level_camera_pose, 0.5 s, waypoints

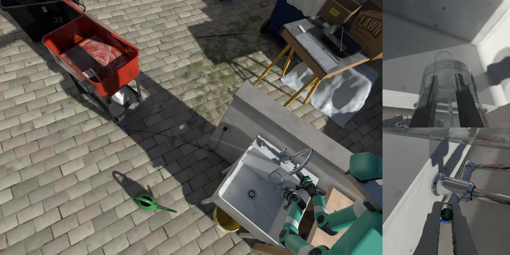R 940 1345 357, -10 52 85, -8 -85 52, 13. L 799 1356 234, 8 85 52, -99 0 15, 22. Base. Camera 1730, 12 90 43, 99 -13 0
R735836339490552585492415552013 L700839309508585552401500515022 B500500500

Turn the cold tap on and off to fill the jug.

R735836339490552585493415552009 L699839309508585553401500515000
